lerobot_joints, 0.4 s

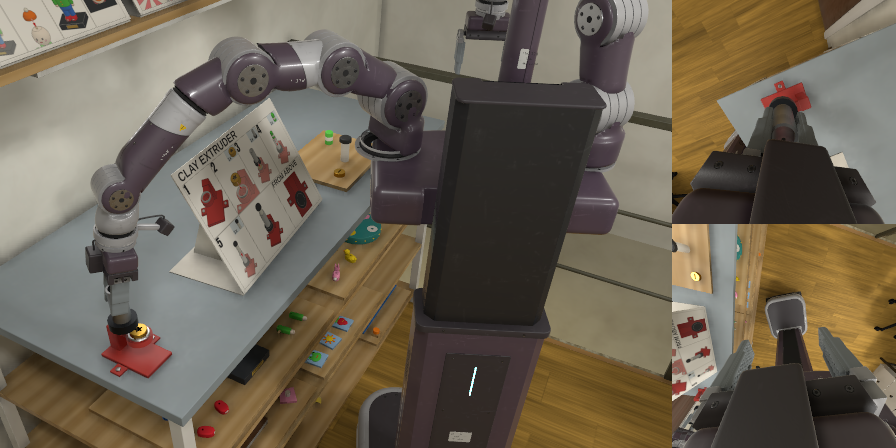R joints -30 8 6 112 0 55 30, 347 -23 391, 0 0 -100, 0 -100 0, 94. L joints 123 58 15 59 1 38 -1, -240 659 158, -8 14 -99, 84 54 1, 32. Torso joints 816. Base. Camera -1042 259 909, 82 2 -57, 5 -100 3
{"right_j1.pos": -29.6, "right_j2.pos": 7.7, "right_j3.pos": 5.6, "right_j4.pos": 112.2, "right_j5.pos": 0.0, "right_j6.pos": 54.5, "right_j7.pos": 29.6, "right_grip.pos": 100, "left_j1.pos": 122.7, "left_j2.pos": 58.0, "left_j3.pos": 15.0, "left_j4.pos": 59.3, "left_j5.pos": 0.7, "left_j6.pos": 38.4, "left_j7.pos": -0.5, "left_grip.pos": 34, "t1.pos": 816.1, "forward.pos": 0.0, "left.pos": 0.0, "turn_left.pos": 0.0}

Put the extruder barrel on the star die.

{"right_j1.pos": -29.5, "right_j2.pos": 7.7, "right_j3.pos": 5.6, "right_j4.pos": 112.2, "right_j5.pos": 0.1, "right_j6.pos": 54.5, "right_j7.pos": 29.5, "right_grip.pos": 100, "left_j1.pos": 122.6, "left_j2.pos": 55.5, "left_j3.pos": 17.0, "left_j4.pos": 62.6, "left_j5.pos": 0.1, "left_j6.pos": 35.1, "left_j7.pos": 0.1, "left_grip.pos": 24, "t1.pos": 816.2, "forward.pos": 0.0, "left.pos": 0.1, "turn_left.pos": 0.0}
